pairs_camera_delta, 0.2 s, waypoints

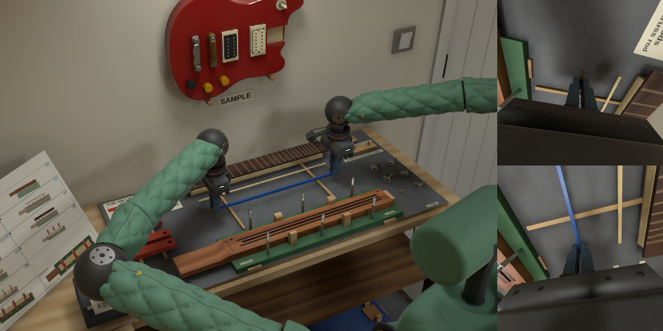R 265 13 1891, 1 82 57, -44 -51 74, 5. L -96 116 1750, 1 82 57, -44 -51 74, 5. Base. Camera 1150, -1 -82 -57

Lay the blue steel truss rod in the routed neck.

R: position x=+8 y=-18 z=-29 grip=-5 | L: position x=+8 y=-18 z=-29 grip=-5
